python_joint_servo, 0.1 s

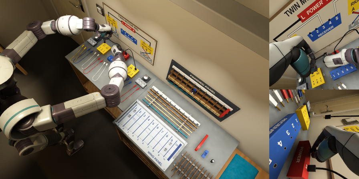R joints 108 26 -112 73 55 3 -16, 952 24 53, 75 13 -65, 1 98 21, 0, tips 18 46 152, 25 75 155, 9 55 79. L joints 101 31 -69 91 49 -83 55, 863 71 240, 0 0 -100, -100 -1 0, 0, tips 24 -49 134, 28 -67 135, 9 -56 79. Torso joints 469. Base. Camera 286 -821 1421, 30 31 -90, 70 -71 -1
right.servo_j([1.880, 0.453, -1.957, 1.265, 0.957, 0.051, -0.286])
right.gripper.move(0.000)
right.move_thumb(0.018, 0.046, 0.152)
right.move_index(0.025, 0.075, 0.155)
right.move_middle(0.009, 0.055, 0.079)
left.servo_j([1.770, 0.547, -1.205, 1.592, 0.848, -1.446, 0.963])
left.gripper.move(0.000)
left.move_thumb(0.024, -0.049, 0.134)
left.move_index(0.028, -0.067, 0.135)
left.move_middle(0.009, -0.056, 0.079)
torso.move(0.469)
base.move(0.000, 0.000, 0.000)

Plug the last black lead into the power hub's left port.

right.servo_j([1.887, 0.446, -1.972, 1.260, 0.960, 0.055, -0.278])
right.move_thumb(0.031, 0.082, 0.135)
right.move_index(0.031, 0.037, 0.135)
left.servo_j([1.771, 0.546, -1.204, 1.589, 0.848, -1.445, 0.961])
left.gripper.move(0.001)
left.move_thumb(0.026, -0.063, 0.126)
left.move_index(0.030, -0.054, 0.129)
